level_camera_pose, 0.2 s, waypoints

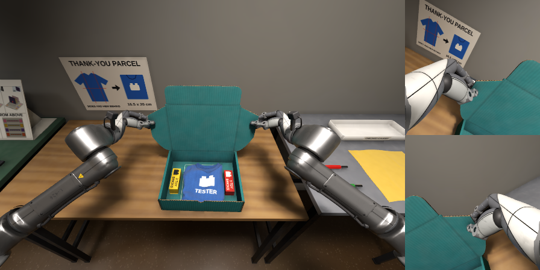R 193 396 508, -76 47 45, 50 0 86, 0, tips 18 45 132, 23 58 134, 6 60 134, -11 61 131. L -192 396 509, 76 47 45, 50 1 -86, 0, tips 18 -46 132, 19 -59 134, 6 -60 134, -12 -59 131. Base. Head 0 42. Camera 1445, 0 67 74, 100 0 0
R548599377424547545550500586000t500500500i500500500m500500500r500500500 L452599377576547545550501414000t500500500i500500500m500500500r500500500 B500500500 E500500

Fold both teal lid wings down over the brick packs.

R547599377427547550556500583000t501526487i499484493m500492496r500493497 L453600377573547549555500417000t500474487i502517492m499509495r500502500
